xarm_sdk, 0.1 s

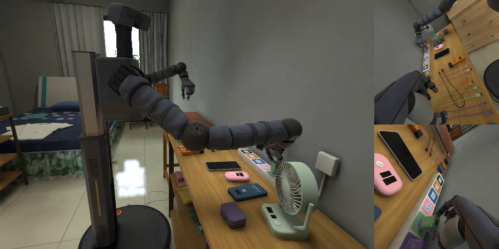R 657 -348 86, 40 1 -92, 2 100 2, 13, tips 13 32 122, 15 73 124, 7 45 63, -10 43 56, -22 42 51. L 398 270 269, 0 0 -100, -30 96 0, 28, tips 15 -17 124, 15 -76 125, 7 -44 74, -10 -40 66, -21 -39 59. Base. Camera 139 -950 442, 21 94 -28, 98 -21 3
right.set_servo_cartesian([656.8, -348.5, 86.1, 178.8, 23.2, 178.4])
right.set_gripper_position(112)
right.move_thumb(13.1, 31.6, 122.4)
right.move_index(14.8, 73.4, 124.0)
right.move_middle(6.7, 45.2, 62.6)
right.move_ring(-9.8, 43.4, 55.6)
right.move_little(-22.1, 42.0, 51.1)
left.set_servo_cartesian([398.0, 270.0, 269.4, 180.0, 0.2, -162.8])
left.set_gripper_position(249)
left.move_thumb(15.3, -17.0, 124.4)
left.move_index(14.8, -76.3, 125.3)
left.move_middle(6.6, -43.9, 74.4)
left.move_ring(-9.7, -40.2, 65.8)
left.move_little(-21.1, -38.8, 59.2)
base.move(0.0, 0.0, 0.0)

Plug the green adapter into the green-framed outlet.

right.set_servo_cartesian([656.9, -351.0, 80.9, 179.1, 22.9, 178.5])
right.set_gripper_position(1)
right.move_thumb(21.5, 69.8, 102.2)
right.move_index(25.1, 18.0, 92.4)
right.move_middle(6.7, 44.4, 63.1)
right.move_ring(-9.9, 43.7, 55.4)
right.move_little(-21.5, 41.3, 50.7)
left.set_servo_cartesian([399.0, 269.5, 269.3, 179.9, 0.1, -162.8])
left.set_gripper_position(245)
left.move_thumb(16.1, -16.9, 124.4)
left.move_index(14.8, -76.2, 125.2)
left.move_middle(6.6, -44.0, 74.5)
left.move_ring(-9.8, -40.2, 65.9)
left.move_little(-20.8, -38.8, 59.2)
base.move(-0.1, 0.0, 0.0)
